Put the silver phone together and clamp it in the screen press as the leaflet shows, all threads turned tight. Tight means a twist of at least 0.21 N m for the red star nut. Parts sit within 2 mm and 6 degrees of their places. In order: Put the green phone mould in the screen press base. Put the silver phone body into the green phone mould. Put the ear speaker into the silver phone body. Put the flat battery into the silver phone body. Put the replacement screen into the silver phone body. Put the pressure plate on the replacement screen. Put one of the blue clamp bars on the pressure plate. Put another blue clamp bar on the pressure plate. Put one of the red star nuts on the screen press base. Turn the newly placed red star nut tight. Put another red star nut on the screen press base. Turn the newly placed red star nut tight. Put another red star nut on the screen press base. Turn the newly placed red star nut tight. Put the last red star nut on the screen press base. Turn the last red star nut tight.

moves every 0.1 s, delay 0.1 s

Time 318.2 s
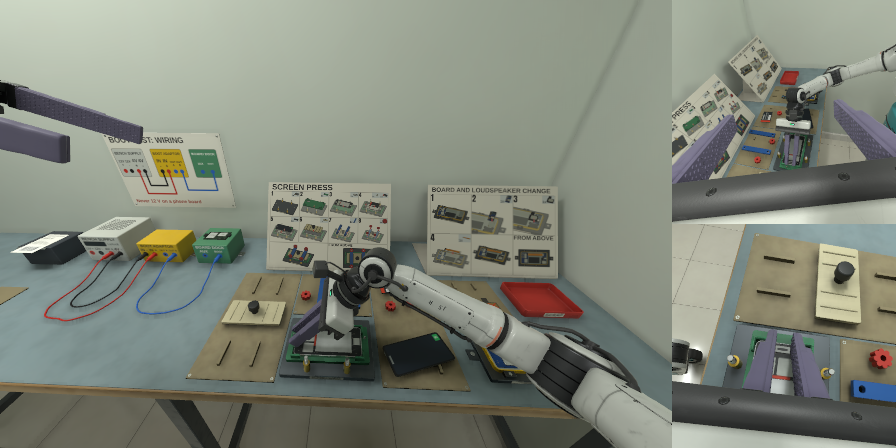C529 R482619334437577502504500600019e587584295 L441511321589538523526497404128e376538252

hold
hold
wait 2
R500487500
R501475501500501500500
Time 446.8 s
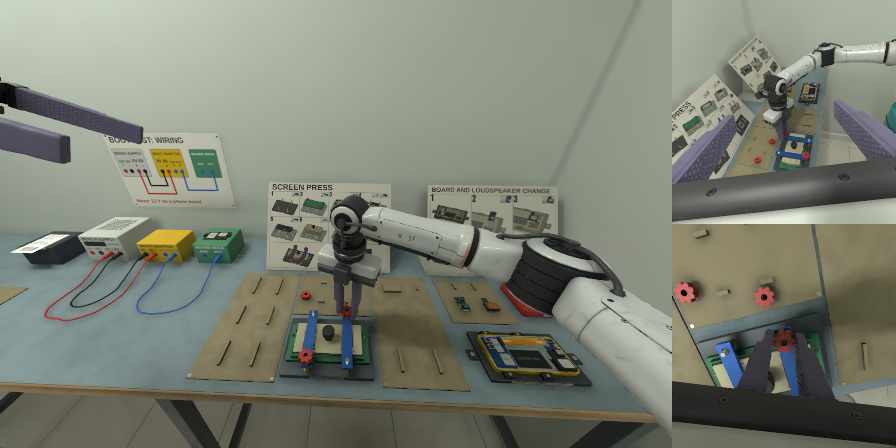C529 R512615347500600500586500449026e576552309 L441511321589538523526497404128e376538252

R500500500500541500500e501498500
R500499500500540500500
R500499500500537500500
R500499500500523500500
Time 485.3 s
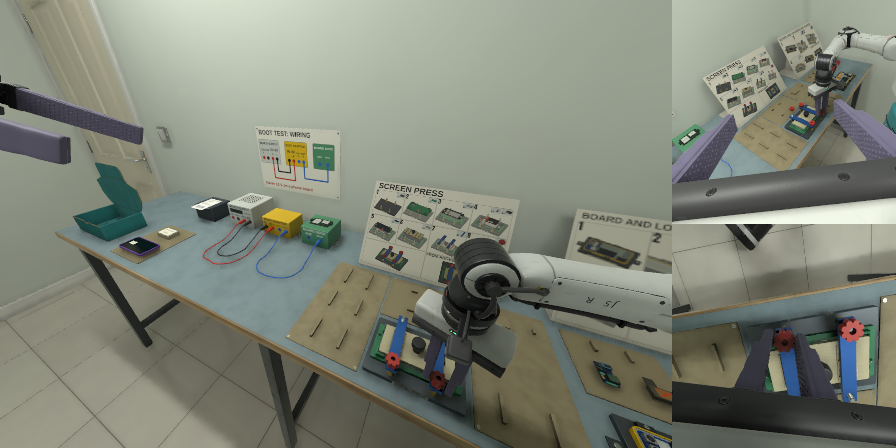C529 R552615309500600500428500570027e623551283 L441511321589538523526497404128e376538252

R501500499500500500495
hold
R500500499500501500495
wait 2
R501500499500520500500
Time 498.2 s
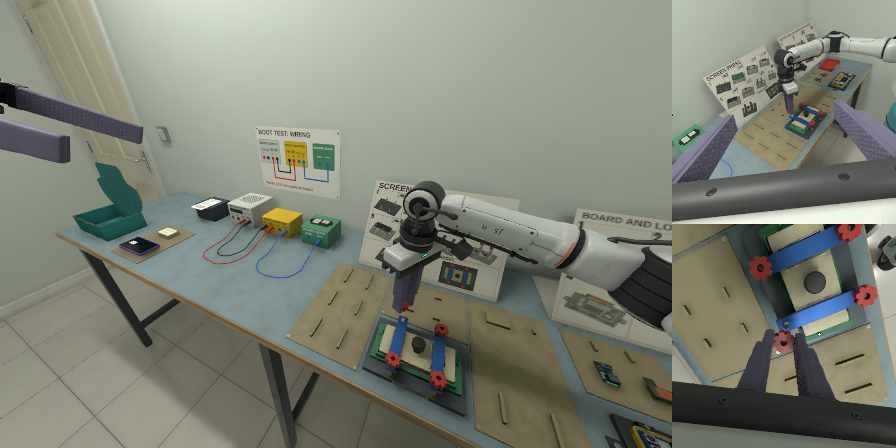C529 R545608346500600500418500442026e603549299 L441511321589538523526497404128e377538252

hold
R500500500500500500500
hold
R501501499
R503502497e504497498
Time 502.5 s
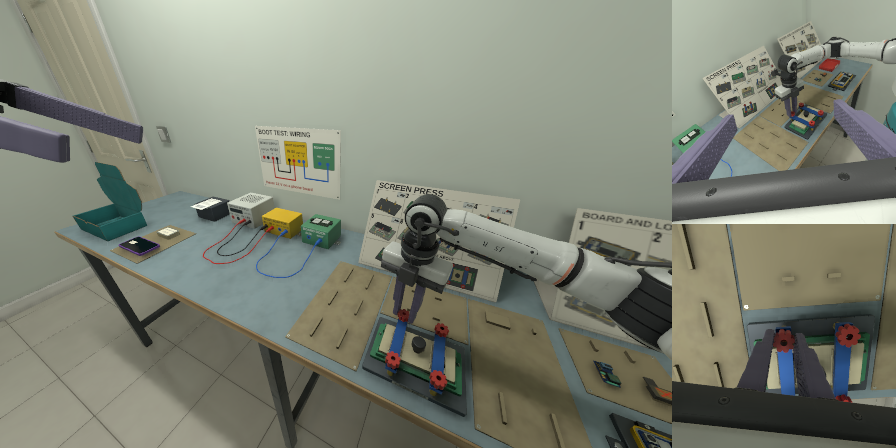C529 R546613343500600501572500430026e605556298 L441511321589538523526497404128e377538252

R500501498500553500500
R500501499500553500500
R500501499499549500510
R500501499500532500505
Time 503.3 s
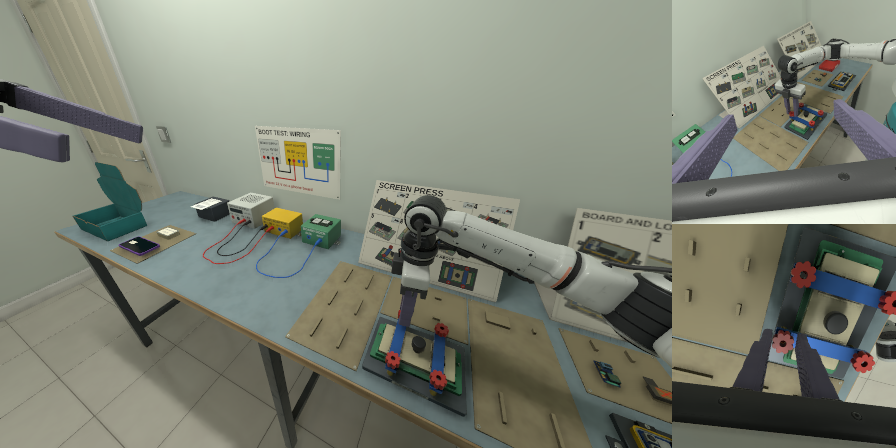C529 R546614343501600500468500405031e605558297 L441511321589538523526497404128e377538253

R500500501500456500500
R500500500500447500500
R500500500500446500500
R500500500500446500500
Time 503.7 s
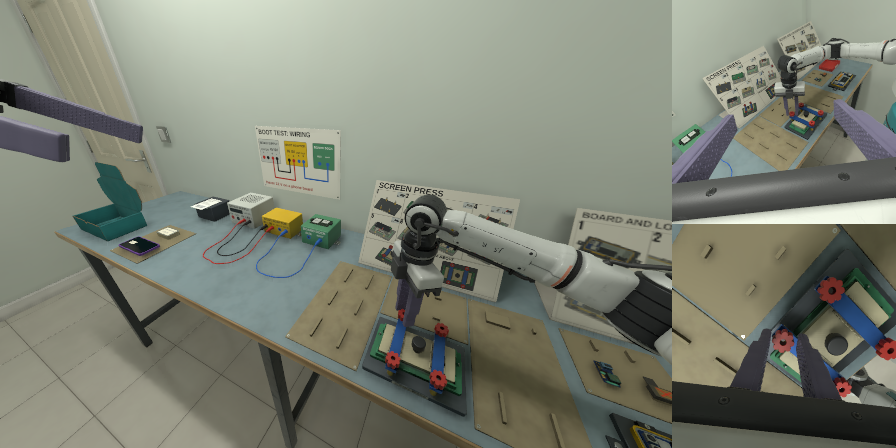C529 R546613343500600500524500403034e605557297 L441511321589538523526497404128e377538252

R500500500500445500500
R500499500500445500500
R500500500500446500500
R500500500500446500500
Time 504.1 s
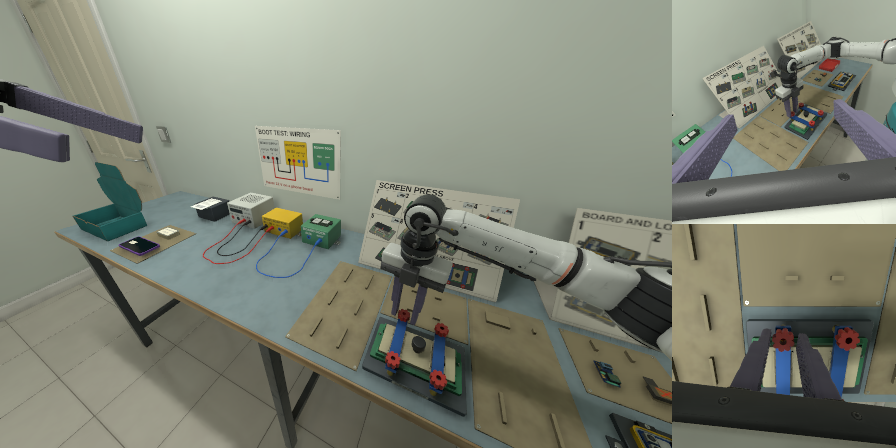C529 R546613343500600500588500453034e605556298 L441511321589538523526497404128e377538253

R500500500500446501500
R500500500500446501500
R500500500500446500500
R500500500500445500500e500494501
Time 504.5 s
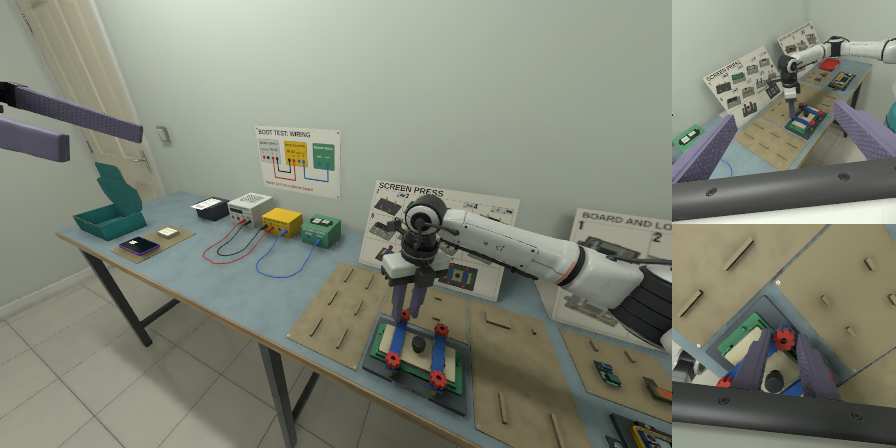C529 R546613343500600500594500534034e605555298 L441511321589538523526497404128e377538253

R500500500500445500500
R501500500500446500500
R500500500500446500500
R500500500500446500500
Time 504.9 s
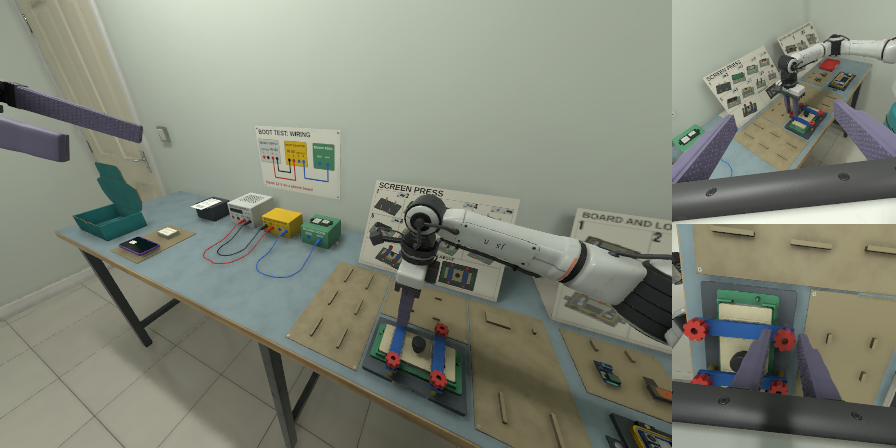C529 R546613343500600500547500588034e605553298 L441511321589538523526497404128e377538253

R500500500500446500500
R500500500500446500500
R500500500499446500500
R500500500499446500500
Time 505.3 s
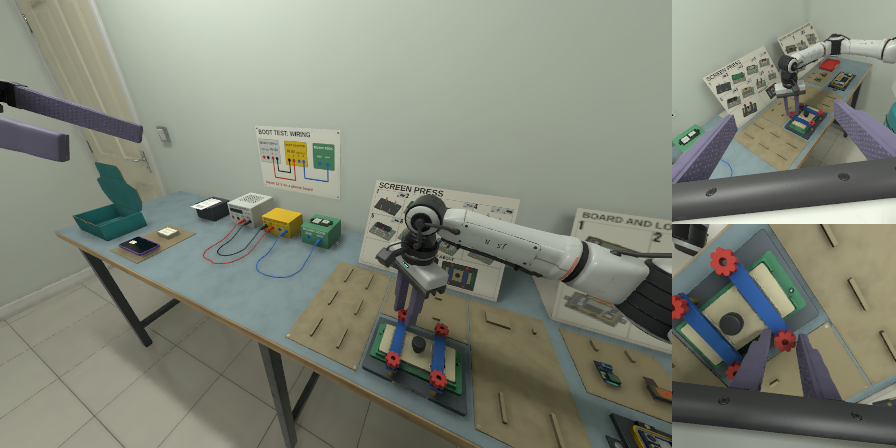C529 R546613343500600501457500590034e606552298 L441510321589538523526497404128e377538253

R500500500500445500500
R500500500500445500500
R500500500500446500500
R500500500500446500500
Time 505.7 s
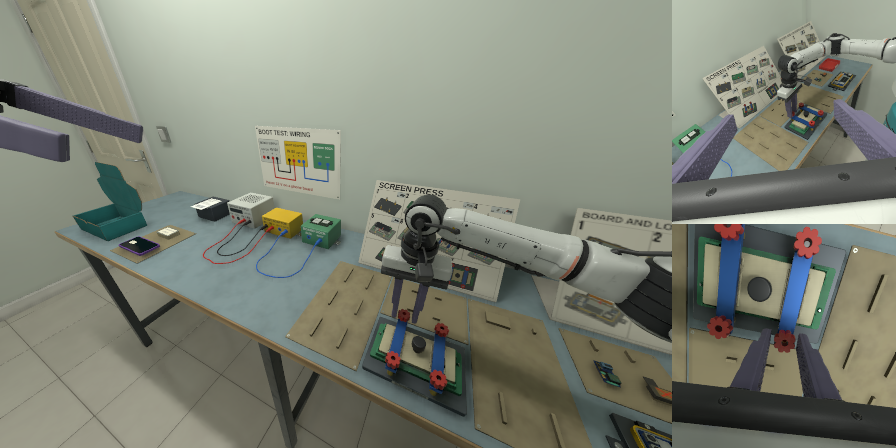C529 R546613343500600500404500528034e606552298 L441510321589538523526497404128e377538253

R500500500500449500495
R500501500500464500500
R500501500500482500500
R500501500500493500495
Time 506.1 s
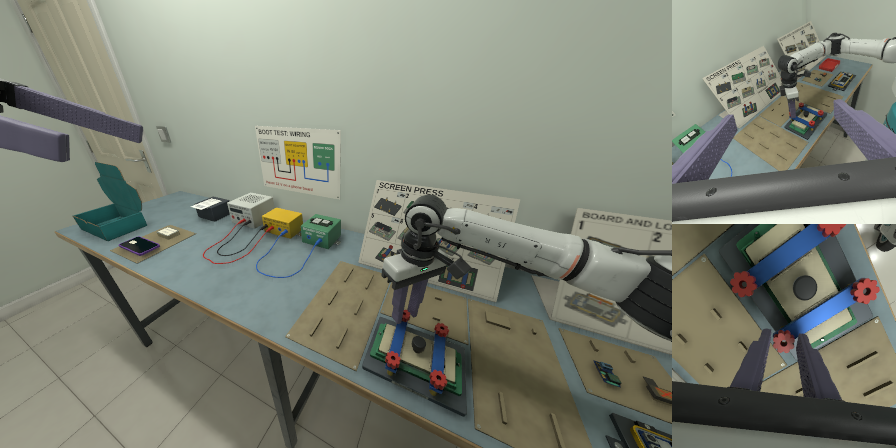C529 R546614343500600500409500458031e606551298 L441510321589538523526497404128e377538253

hold
R500501500500500500495
hold
R500501500500500500495
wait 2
R500501500500524500500
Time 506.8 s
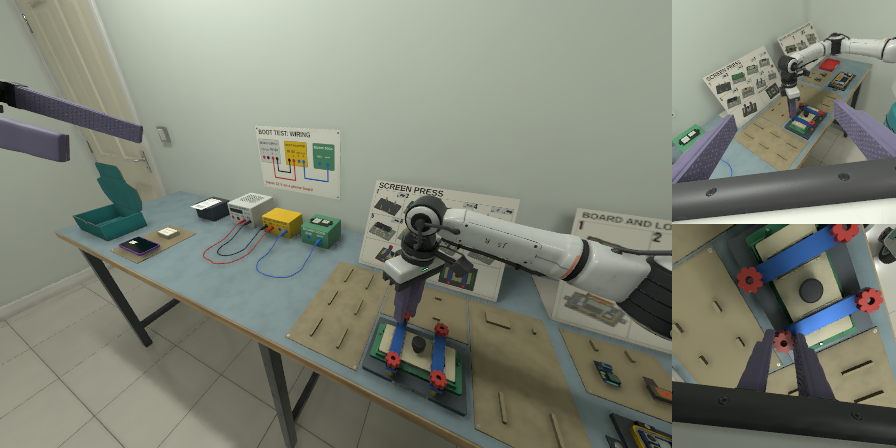C529 R546614343500600500412500452026e606551298 L441510321589538523526497404128e377538253

R500501500500547500500e500499500
R500501500500554500500
R501501500500554500500
R501501500500554500500
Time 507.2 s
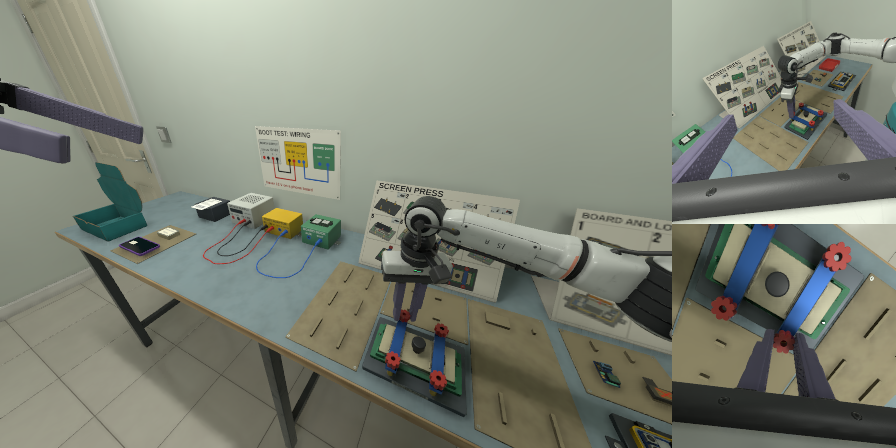C529 R546614343500600500401500517026e606551298 L441511321589538523526497404128e377538252

R501501500500555500500
R501500500500555500500
R502500500500554500500
R502500500500554500500
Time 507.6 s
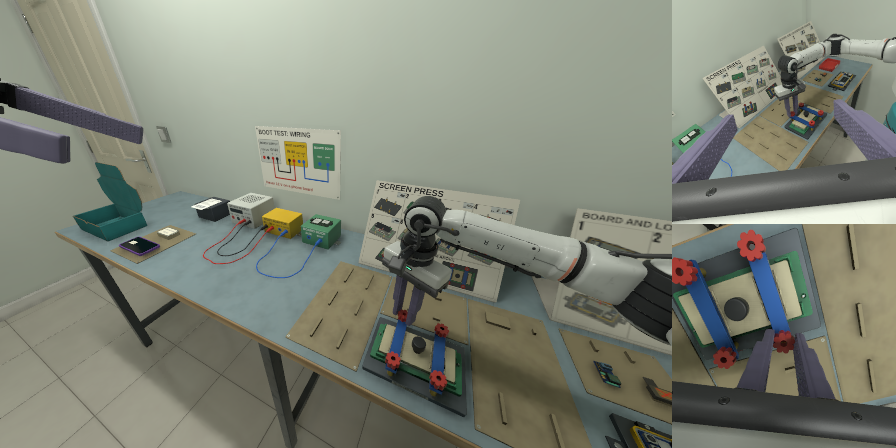C529 R546614343500600500447500584026e606553298 L441511321589538523526497404128e377538252

R502500500500555500500
R502500499500555500500e502499499
R502500499500554500500
R502500499500554500500
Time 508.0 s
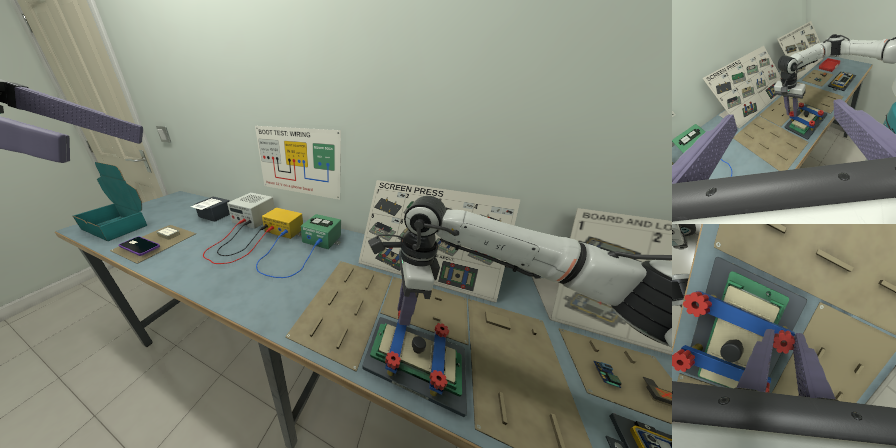C529 R546614343500600500527500596026e606553298 L441511321589538523526497404128e377538252

R502500499499555500500
R502500498499555500500
R502500498500554500500
R502500498499554500500
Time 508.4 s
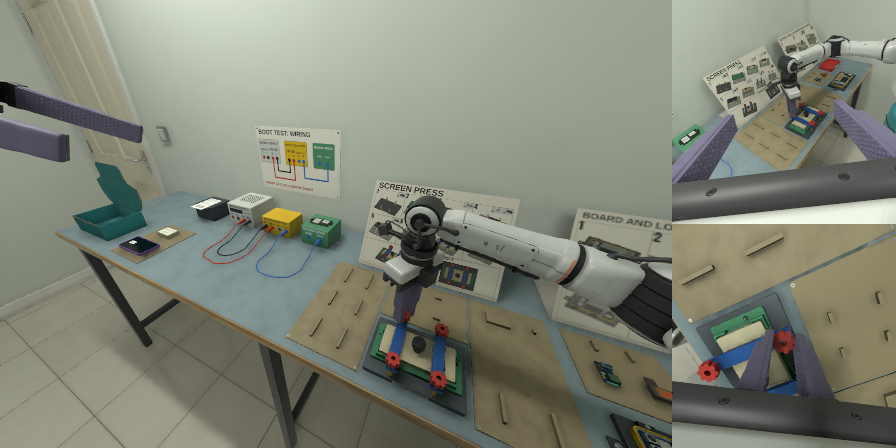C529 R546614343500600501590500544026e605554298 L441511321589538523526497404128e377538252

R501500498499554500500
R501500498499554500500
R501500498499555500500
R500500498499555500500
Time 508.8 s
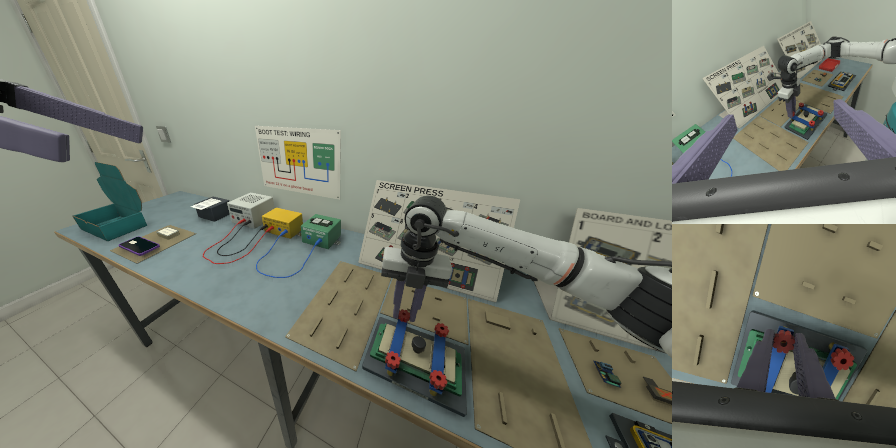C529 R546614344500600501593500463026e605555297 L441511321589538523526497404128e377538252

R500500498499554500500
R500500498499554500500
R500500498499554500500e500500500
R500500498500554500500
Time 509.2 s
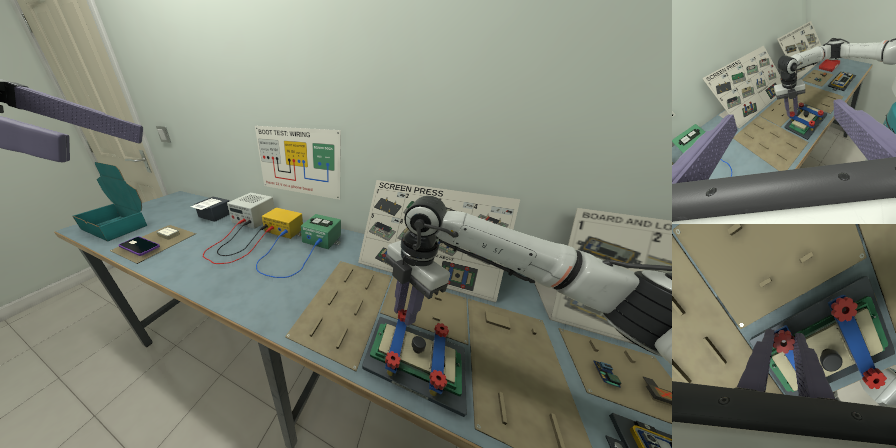C529 R546614343500600500535500406026e605557297 L441511321589538523526497404128e377538252

R499500499500551500510
R499500499500536500505
R499500499500519501508
hold
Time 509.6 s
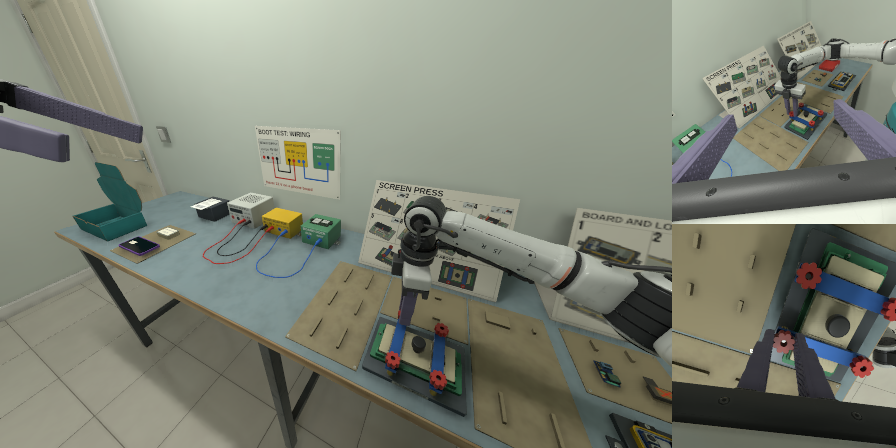C529 R546614343500600500472500404026e605557297 L441511321589538523526497404128e376538252

R500500499500502500500
hold
R500500501500496500500
R500499501500476500500
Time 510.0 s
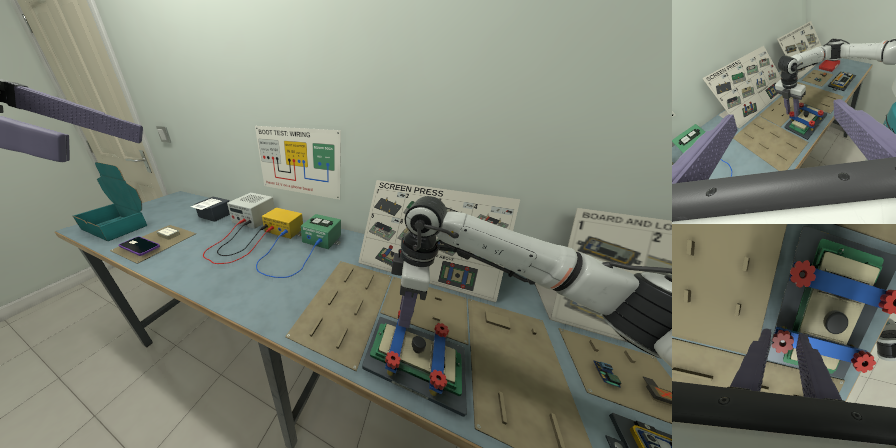C529 R546614343500600500468500405034e605558297 L441510321589538523526497404128e377538253

R500499500500456500500
R500500500500447500500
R500500500500446500500
R500500500500446500500
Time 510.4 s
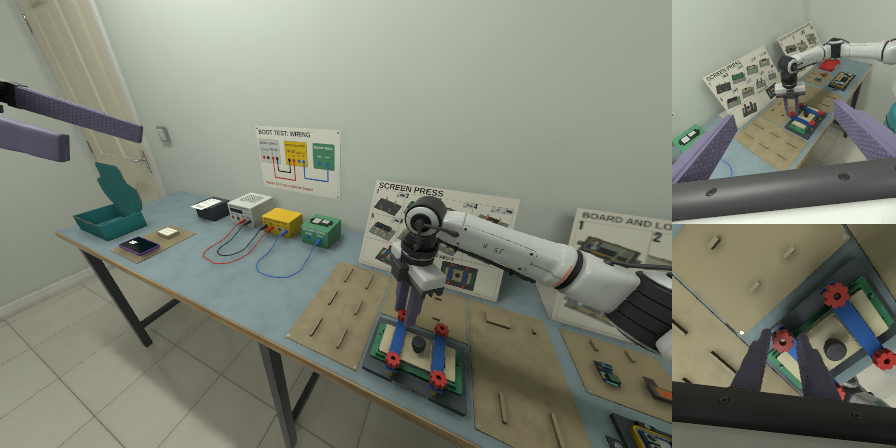C529 R546614343500600500534500406034e605557297 L441510321589538523526497404128e377538253

R500500500500446500500
R500500500500446500500
R500500500500445500500
R500500500500445500500
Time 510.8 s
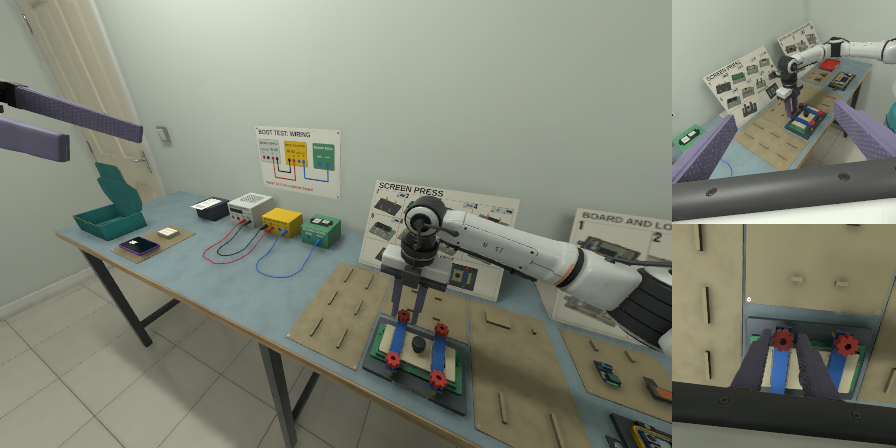C529 R546614343500600500592500462034e605556298 L441511321589538523526497404128e377538253

R500500500500446500500
R500500500500446500500
R500500500500446500500
R500500500500446500500
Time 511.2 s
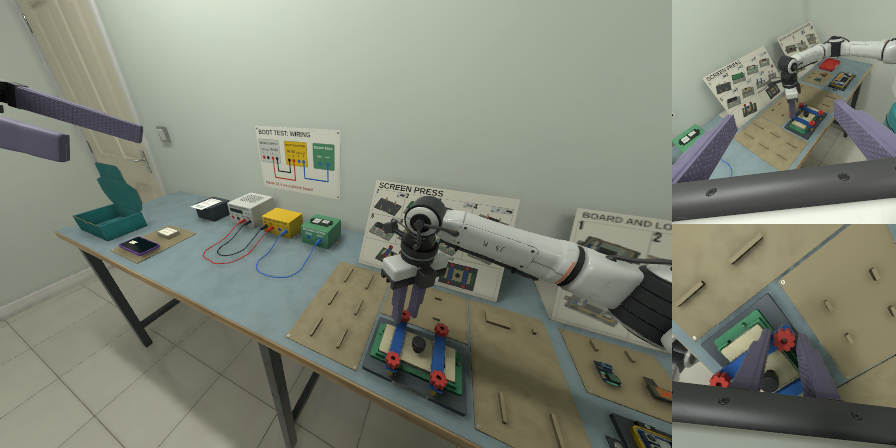C529 R546614343500600500590500543034e605555298 L441511321589538523526497404128e377538253

R500500500500446500500
R500500500500446500500
R500500500499445500500
R500500500499445500500e501494500
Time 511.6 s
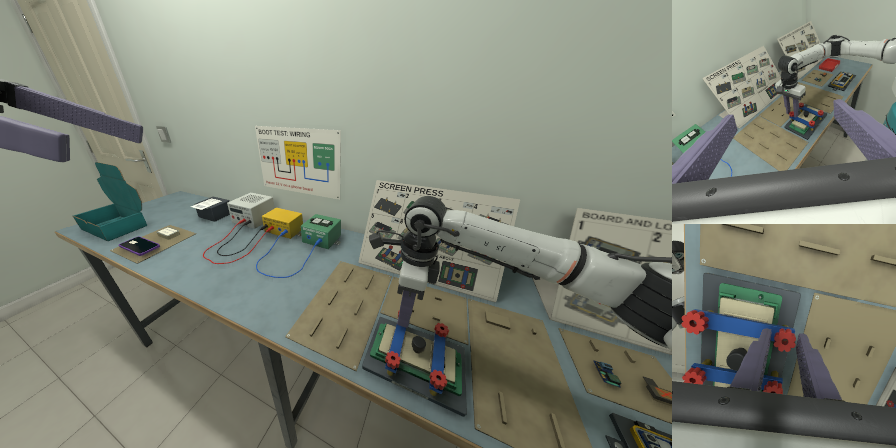C529 R546614343500600500528500596034e605554298 L441511321589538523526497404128e377538253

R500500500500446500500
R500499500500446500500
R501500500500446500500
R500500501500446500500
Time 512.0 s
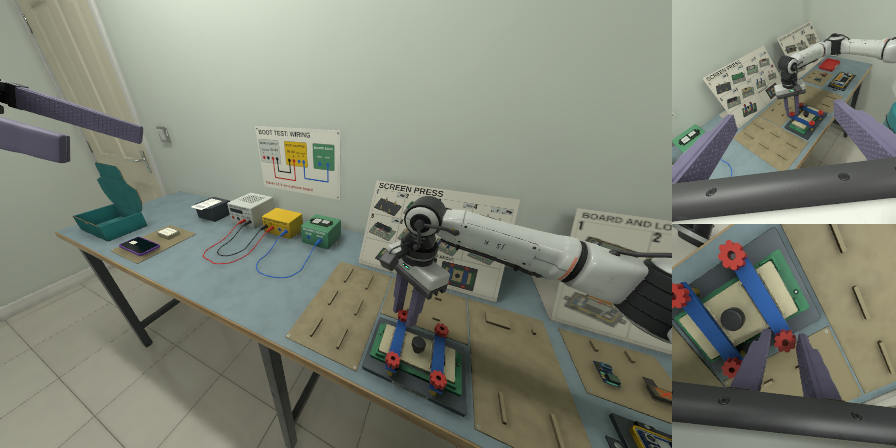C529 R546614343500600500448500585034e606552298 L441511321589538523526497404128e376538252

R500500500500446500500
R500500500500446500500
R500500500500446500500
R500500500500445500500
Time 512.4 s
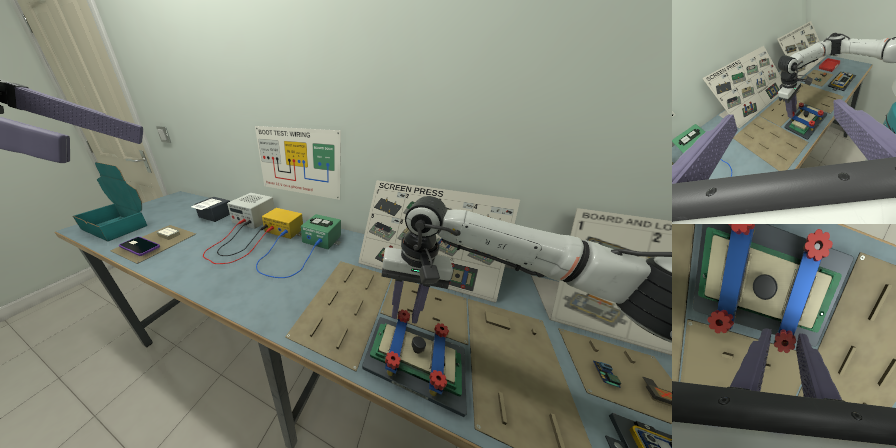C529 R546614343500600500402500518034e606552298 L441511321589538523526497404128e376538252

R500500500500448500495
R500501500500465500500
R500502500500482500500
R500502500500493499500
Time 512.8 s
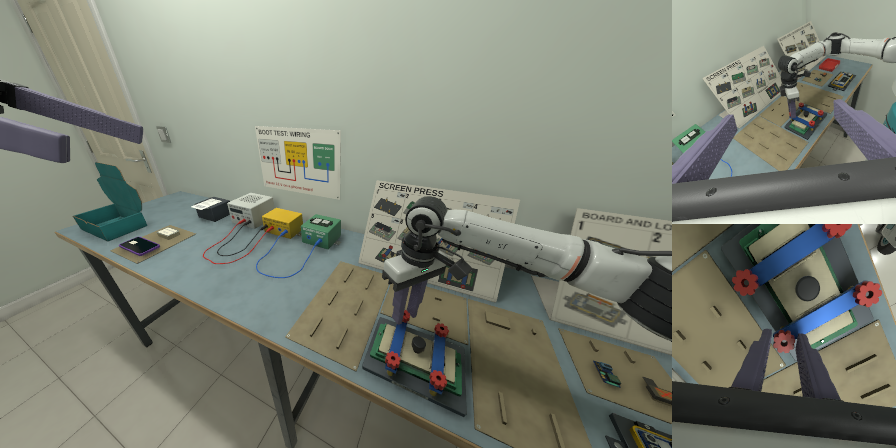C529 R546614343500600500410500456029e606551298 L441511321589538523526497404128e376538252

R500501500500498499495
R500499500500500500500
R500499500500501500495
hold
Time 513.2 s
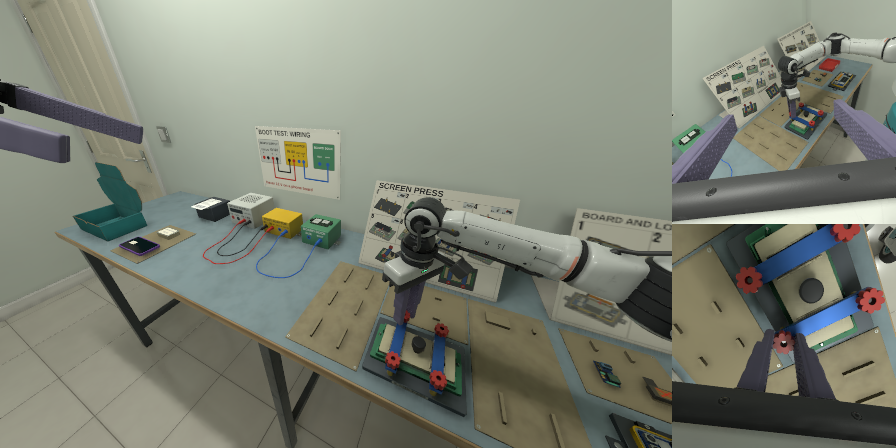C529 R546615343500600500412500453026e606551298 L441511321589538523526497404128e377538252

R500499500500500500495
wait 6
R501498500500523500500
R501498500500546500500
R501498500500554500500
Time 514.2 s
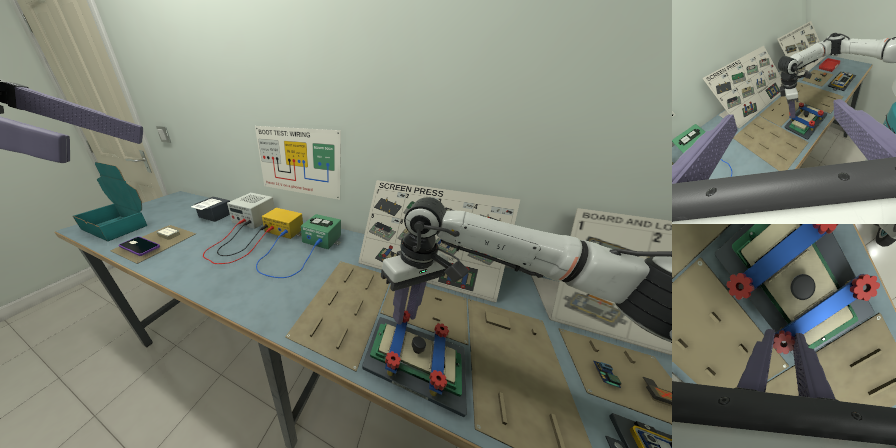C529 R546615343500600500403500476026e606552298 L441511321589538523526497404128e377538252

R501498500500555500500
R501498500500555500500e502498499
R501498500500555500500
R502498500500555500500
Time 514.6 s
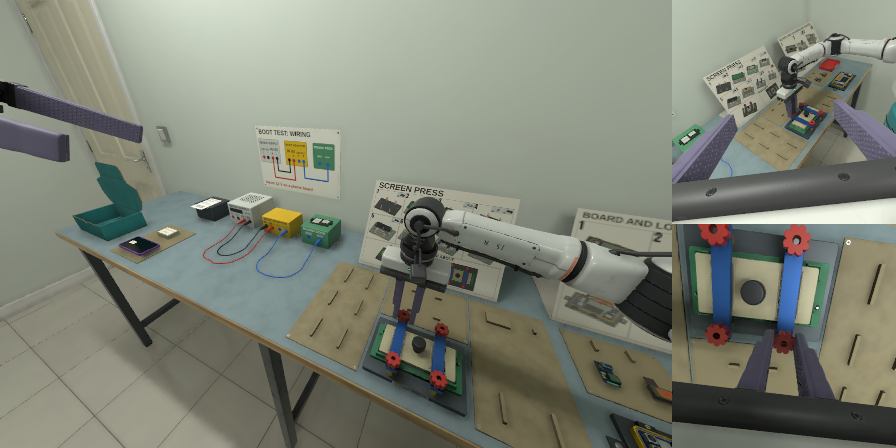C529 R546614343500600500417500555026e606552298 L441510321589538523526497404128e377538252

R502498500500555500500
R502498500500555500500
R502498499500555500500
R502498499500554500500
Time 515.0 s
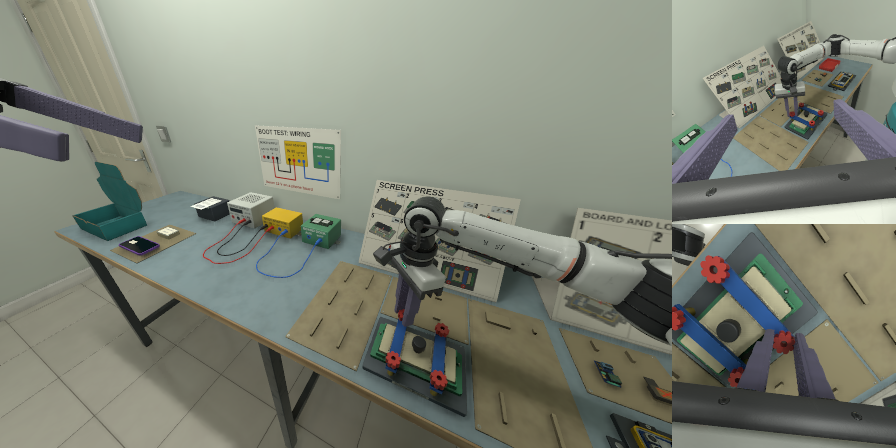C529 R546614343500600500486500599026e605553298 L441510321589538523526497404128e377538252

R503498499500554499500
R503498499500555499500
R502498498500555499500
R502498498500555499500
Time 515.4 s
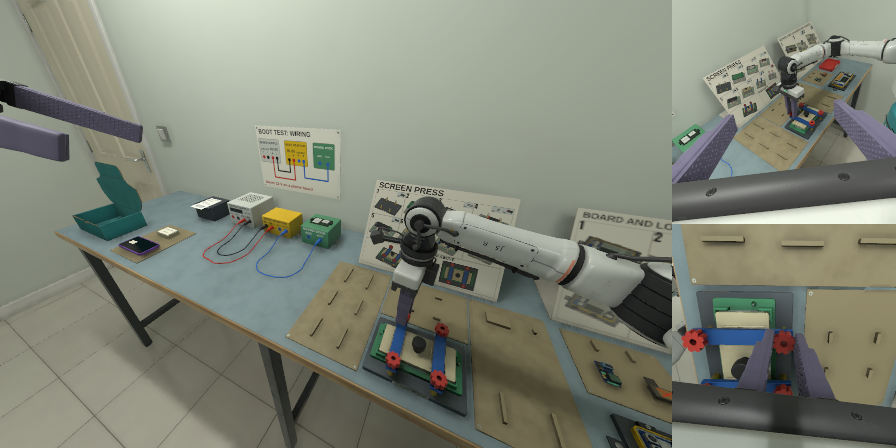C529 R546614343500600500564500577026e605554297 L441510321589538523526497404128e377538252

R502498498500555499500
R502498498500555499500
R502498497500554499500e500499500
R502498497499554500500
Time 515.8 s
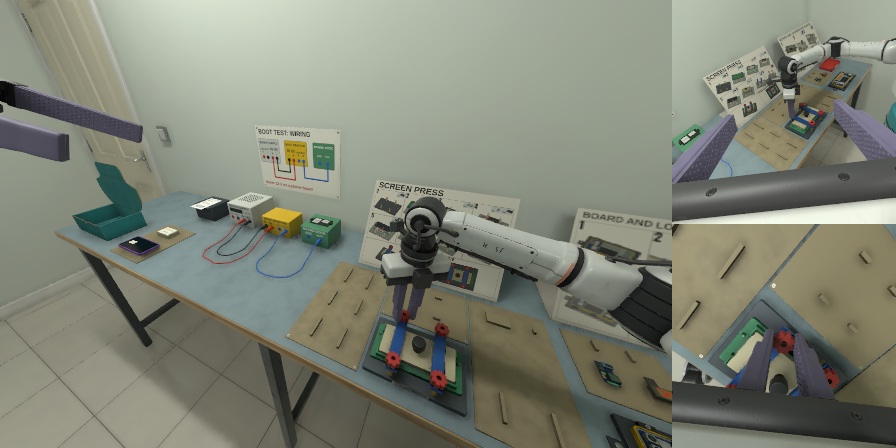C529 R546615343500600500600500504026e605555297 L441511321589538523526497404128e377538252

R501498497499555500500
R501498497499555500500
R501498497499554500500
R500498498499554500500
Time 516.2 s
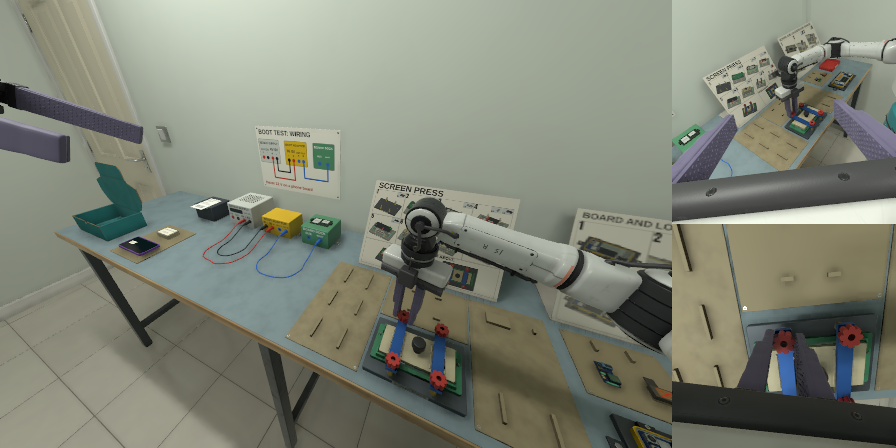C529 R546615343500600501570501428026e605556297 L441511321589538523526497404128e376538252

R500498498499555500500
R500497498499555500500
R500497498499551500510
R500497498500535500505
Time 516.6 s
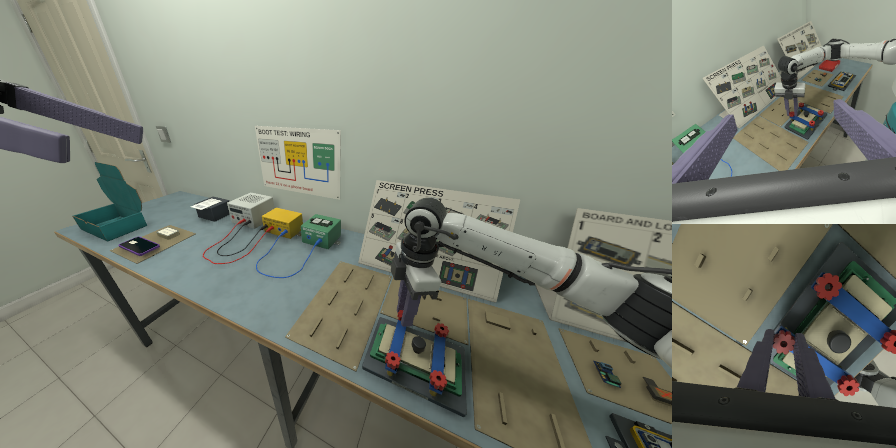C529 R546615343500600500504500400026e605558297 L441511321589538523526497404128e376538252

R500497499500518500508
R500497499499507500500
R500500500499498500500
R500501500500476500500
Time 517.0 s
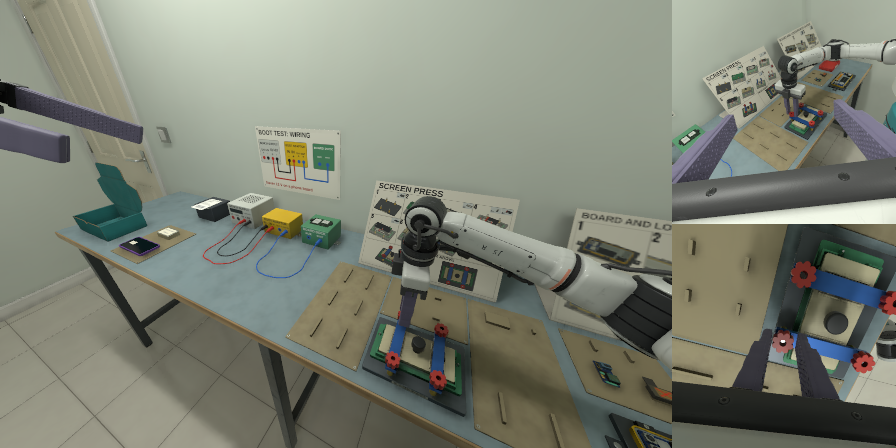C529 R546614343500600500469500405032e605559297 L441511321589538523526497404128e376538253

R500501500500456500500
R500500500500447500500
R499500500500446500500e502494500
R500500500500446500500
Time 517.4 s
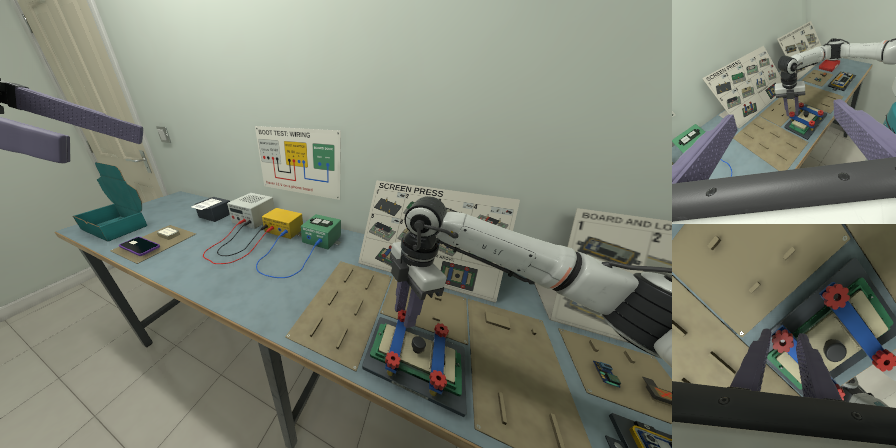C529 R546614343500600500534500406034e605558297 L441511321589538523526497404128e376538252

R500500500500445500500
R500500500500445500500
R500500500500446500500
R500500500500446500500
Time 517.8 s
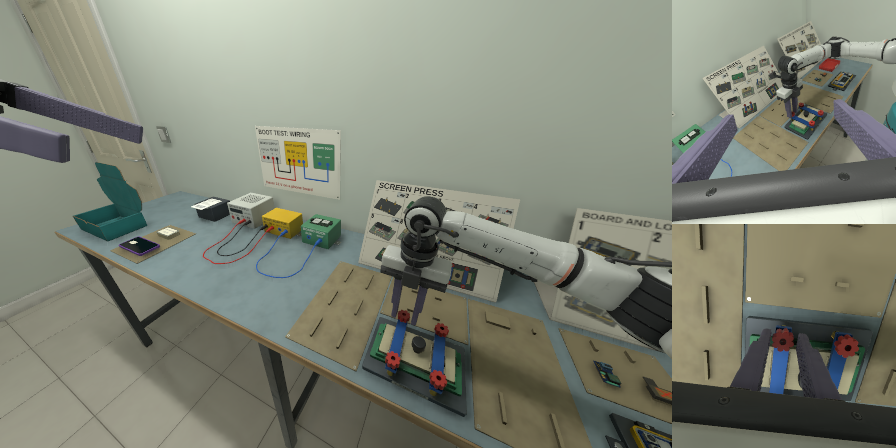C529 R546614343500600500588500453034e605556298 L441511321589538523526497404128e376538252

R500500500500446500500
R501500500500446500500
R501500500500446500500
R500500500500446500500
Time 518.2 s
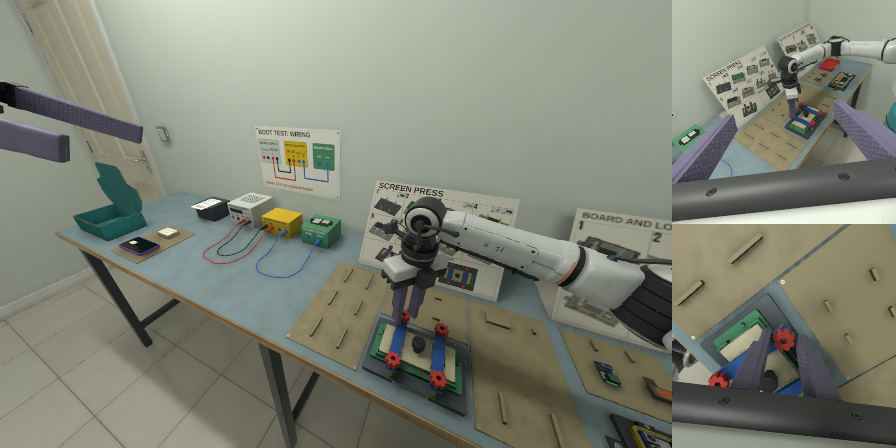C529 R546614343500600500590500544034e605555297 L441511321589538523526497404128e377538252

R500500500499446500500
R500500500499445500500
R500500500500445500500
R500500500500446500500
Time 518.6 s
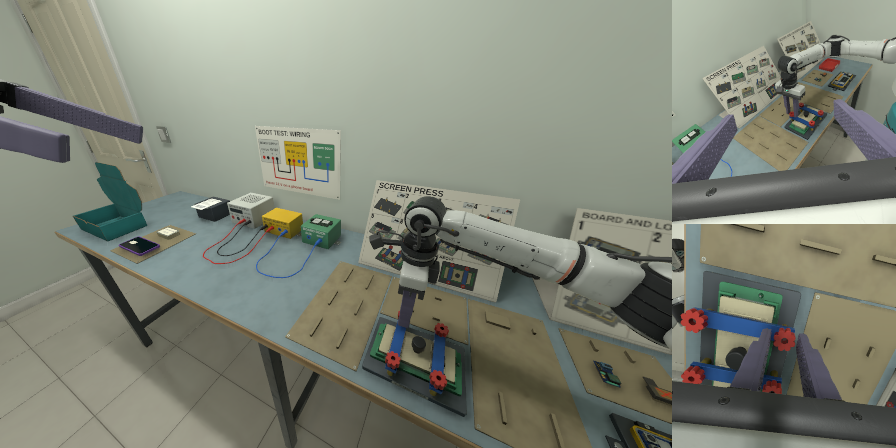C529 R546614343500600500527500596034e605554298 L441511321589538523526497404128e377538252

R500500500500446500500
R499499500500446501500
R500499500500446500500
R500500500500446500500
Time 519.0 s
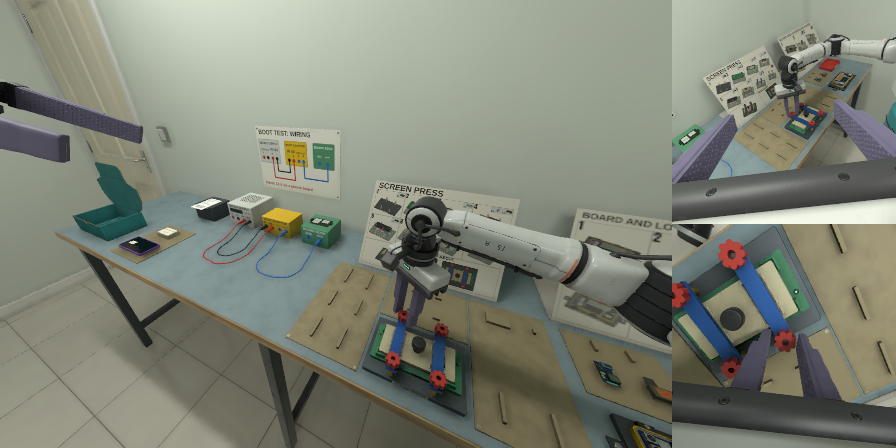C529 R546614343500600500447500585034e606553297 L441511321589538523526497404128e377538252

R500500500500445500500e501495500
R501500500500446500500
R500500500500446500500
R500500500500446500500
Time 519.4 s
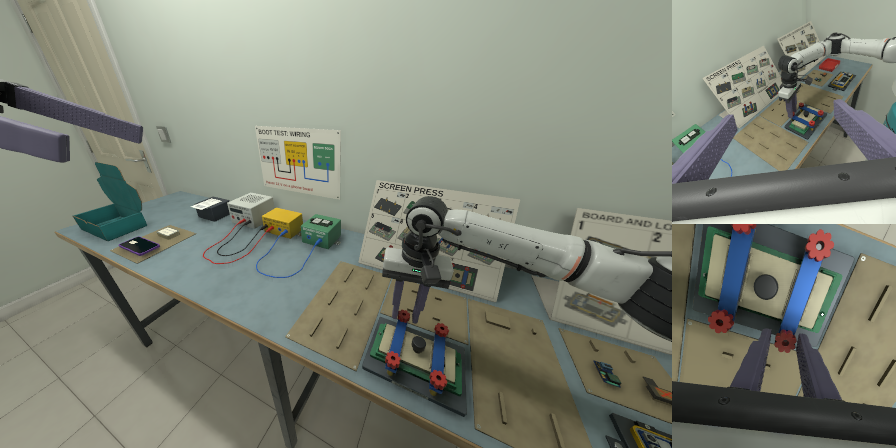C529 R546614343500600500402500518034e606551297 L441511321589538523526497404128e377538253

R500500500500449499495
R500501500500464499500
R499502500500481500500
R500502500500493500500
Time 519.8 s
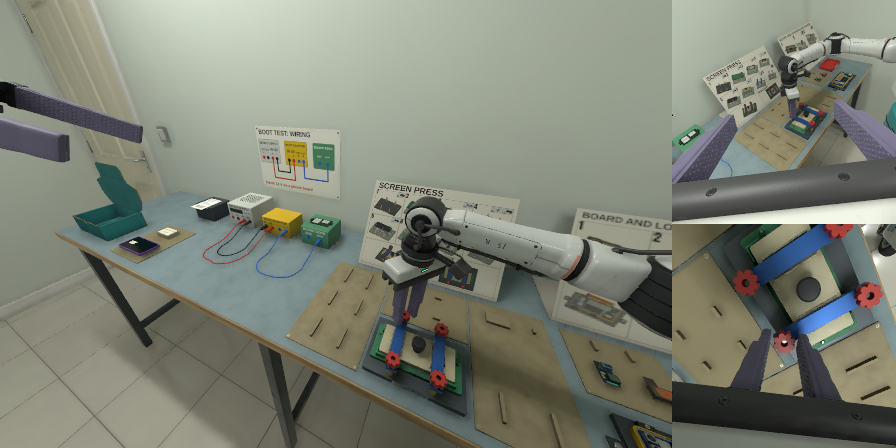C529 R546614343500600500411500455030e606551298 L441511321589538523526497404128e377538253

R500501500500498500495
R500500500
R500500500500501500495
hold
